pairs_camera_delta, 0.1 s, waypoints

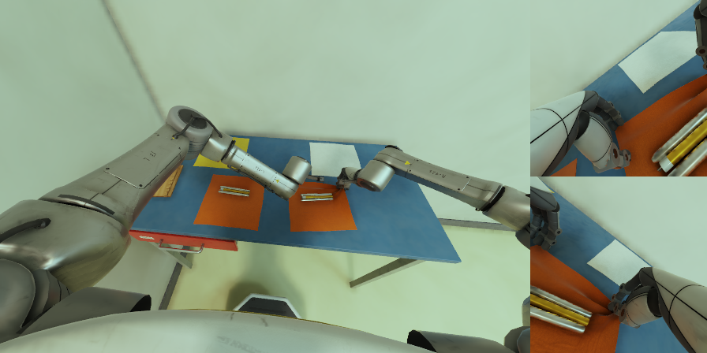R 333 50 768, 0 65 76, 12 -76 64, 0, tips 20 58 129, 28 59 136, 5 53 133, -11 52 131. L 132 29 801, 0 65 76, -10 76 -64, 43, tips 14 -21 134, 25 -80 135, 6 -80 136, -11 -80 131. Base. Head 6 50. Camera 796, 0 -64 -77

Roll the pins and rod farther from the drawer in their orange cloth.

R: position x=+1 y=+0 z=+1 rotation rx=+0.8 ry=+0.1 rz=-0.1 thumb thumb_x=+2 thumb_y=+24 thumb_z=-15 index index_x=-8 index_y=-23 index_z=-12 middle middle_x=+0 middle_y=-7 middle_z=-4 ring ring_x=+0 ring_y=+0 ring_z=+0 | L: position x=-1 y=+0 z=+1 rotation rx=+0.6 ry=+0.4 rz=+0.3 grip=+1 thumb thumb_x=+0 thumb_y=+0 thumb_z=+0 index index_x=+0 index_y=+0 index_z=+0 middle middle_x=+0 middle_y=+0 middle_z=+0 ring ring_x=+0 ring_y=+0 ring_z=+0 | base forward=+0 left=+0 turn_left=+0.0 | head pan=+0.1 tilt=+0.0
